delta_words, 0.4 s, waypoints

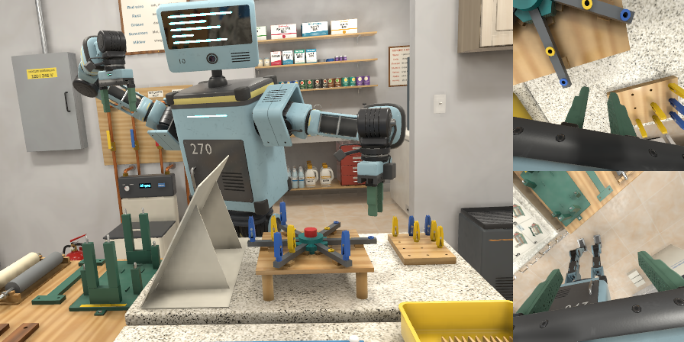R -449 19 1375, 0 100 0, -87 0 50, 110. L 270 292 975, -1 100 -1, 57 1 82, 28. Base. Camera 1336, -1 18 98, 100 6 0

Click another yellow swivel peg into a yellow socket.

R left 1 down 1 L right 89 down 42 away 137 tipaway 1 ccw 27 B500500500
